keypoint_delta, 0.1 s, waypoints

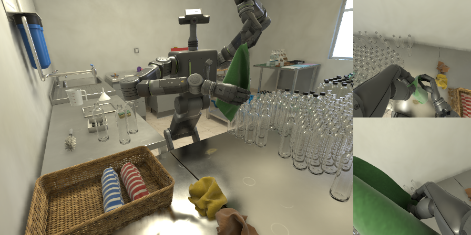R 290 222 787, 91 30 27, 30 -5 -95, 0, tips 16 43 123, 19 56 125, 4 55 125, -13 51 122, -27 53 110. L 276 31 838, -50 84 -20, -82 -39 41, 0, tips 16 -49 121, 22 -57 127, 5 -51 125, -13 -48 122, -28 -50 110. Base. Camera 604, -2 38 93, 100 4 0

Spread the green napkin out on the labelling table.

Rt503526487i501483493m501492497r500501500l500499500 L500500500500500500500500500t503479489i497519492m500506496r500500500l500499500 B500500500
